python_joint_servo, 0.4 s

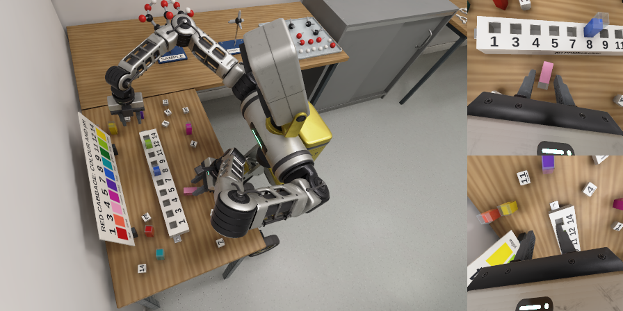R joints 122 52 -123 94 -70 83 130, 468 -296 115, 0 1 -100, -100 9 0, 42. L joints 119 7 -117 138 -119 71 -54, 319 7 52, 55 -12 -83, -22 -98 0, 38. Torso joints 304. Base. Camera 461 401 950, -30 -45 -84, -92 38 13
right.servo_j([2.136, 0.904, -2.147, 1.632, -1.228, 1.441, 2.270])
right.gripper.move(0.042)
left.servo_j([2.069, 0.120, -2.038, 2.408, -2.083, 1.241, -0.939])
left.gripper.move(0.038)
torso.move(0.304)
base.move(0.000, 0.000, 0.000)

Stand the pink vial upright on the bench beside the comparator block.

left.servo_j([2.065, 0.126, -2.053, 2.435, -2.140, 1.234, -0.941])
